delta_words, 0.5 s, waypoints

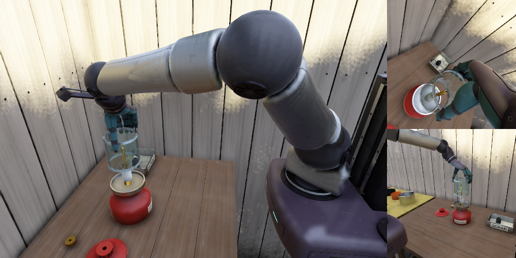R -217 346 608, 0 100 1, -9 -1 100, 95, tips 15 -11 123, 21 98 126, 4 98 125, -12 93 122, -28 95 107. Base. Camera 1457, 0 46 89, 100 -1 0

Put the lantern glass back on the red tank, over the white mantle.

R right 1 down 73 tipaway 0 close 15t500514503i499489502m500496500r500498500l500500500 B500500500
